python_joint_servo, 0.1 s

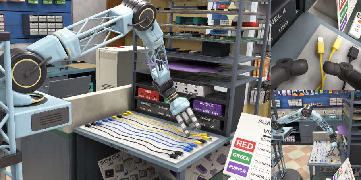R joints 13 62 20 85 95 -55 27, 874 -172 41, 22 -63 -74, -85 -50 17, 23, tips 0 -25 158, 30 124 158, 0 22 160, -30 124 157. Torso joints 630. Base. Camera -443 -998 579, 71 67 -23, 69 -72 3
arm.servo_j([0.228, 1.087, 0.354, 1.487, 1.664, -0.961, 0.470])
arm.gripper.move(0.023)
arm.move_thumb(0.000, -0.025, 0.158)
arm.move_index(0.030, 0.124, 0.158)
arm.move_middle(0.000, 0.022, 0.160)
arm.move_ring(-0.030, 0.124, 0.157)
torso.move(0.630)
base.move(0.000, 0.000, 0.000)

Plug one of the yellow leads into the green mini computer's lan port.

arm.servo_j([0.229, 1.094, 0.355, 1.473, 1.678, -0.973, 0.471])
arm.move_index(0.030, 0.125, 0.157)
